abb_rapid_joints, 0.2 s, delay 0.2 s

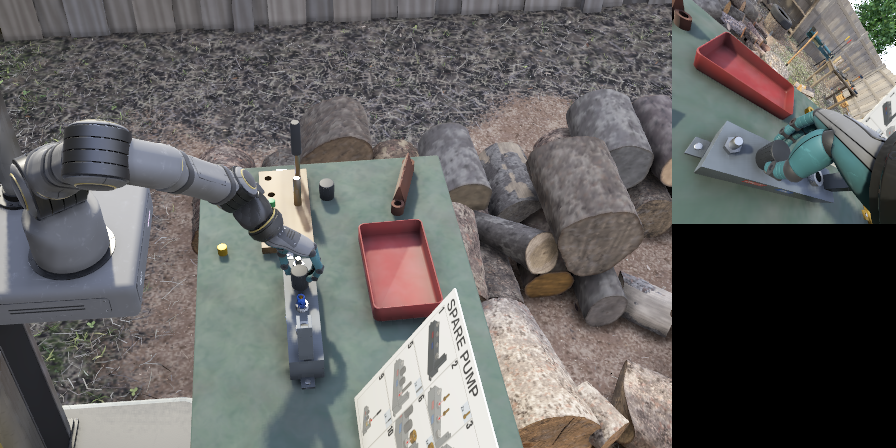R joints 59 47 62 132 60 -45 -69, 456 -18 87, 0 0 -100, 94 -33 0, 28, tips 13 18 105, 20 58 106, 6 59 106. Torso joints 580. Base. Camera 453 -1074 1194, 5 73 -68, 100 -8 -1
MoveAbsJ [58.9,47.1,62.0,132.4,59.7,-45.3,-69.2], vmax, fine, tool0;
g_MoveTo 27.7;
Set_thumb [12.7,18.2,104.8];
Set_index [20.2,57.8,105.8];
Set_middle [5.6,59.1,105.6];
Set_torso [579.8];
Set_base [0.0,0.0,0.0];

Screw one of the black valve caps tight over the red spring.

MoveAbsJ [47.0,52.1,61.4,124.8,75.3,-67.5,-50.1], vmax, fine, tool0;
g_MoveTo 9.5;
Set_thumb [14.6,37.8,98.9];
Set_index [19.1,47.8,102.9];
Set_middle [4.8,50.1,101.8];
Set_torso [581.0];
Set_base [-0.1,-0.1,0.0];
